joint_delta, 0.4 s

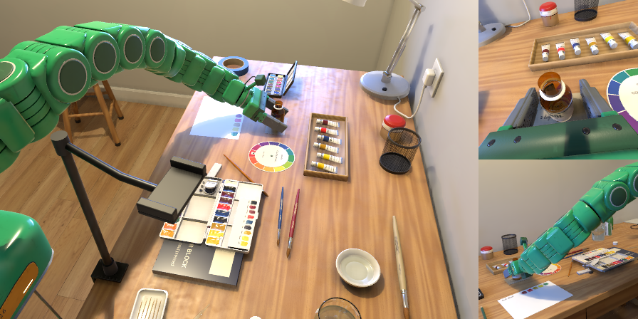R joints -54 26 -11 12 -70 19 -63, 596 728 28, 86 6 -50, 6 -100 -1, 70. Camera 650 -233 725, -14 73 -67, 98 20 1

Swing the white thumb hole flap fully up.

R495492492509513501515499
